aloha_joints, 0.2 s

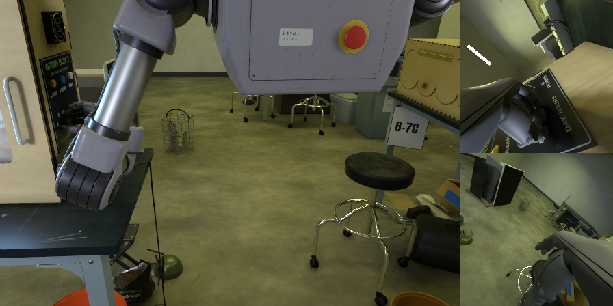R joints -18 115 130 58 -38 68, 487 -386 370, 0 0 -100, 100 0 0, 96, tips 15 -12 123, 26 105 124, 5 106 125, -16 106 122, -40 102 103. L joints -18 26 97 -81 -53 26, 402 535 210, 9 100 0, -99 9 -14, 31, tips 16 -23 124, 23 -70 125, 5 -67 125, -12 -64 122, -32 -65 109. Torso joints 606. Base. Camera -590 202 526, 91 -13 -40, -13 -99 1
[-0.321, 0.446, 1.687, -1.415, -0.933, 0.450, 0.32, 0.016, -0.023, 0.124, 0.023, -0.070, 0.125, 0.005, -0.067, 0.125, -0.012, -0.064, 0.122, -0.032, -0.065, 0.109, -0.308, 2.004, 2.261, 1.007, -0.670, 1.195, 1.00, 0.015, -0.012, 0.123, 0.026, 0.105, 0.124, 0.005, 0.106, 0.125, -0.016, 0.106, 0.122, -0.040, 0.102, 0.103, 0.606, 0.000, 0.000, 0.000]

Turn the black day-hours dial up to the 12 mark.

[-0.319, 0.438, 1.689, -1.419, -0.932, 0.444, 0.52, 0.015, -0.013, 0.124, 0.024, -0.081, 0.125, 0.005, -0.079, 0.125, -0.013, -0.074, 0.122, -0.035, -0.080, 0.109, -0.308, 2.004, 2.261, 1.007, -0.671, 1.194, 1.00, 0.015, -0.012, 0.123, 0.026, 0.105, 0.124, 0.005, 0.106, 0.125, -0.016, 0.106, 0.122, -0.040, 0.102, 0.103, 0.606, 0.000, 0.000, 0.000]
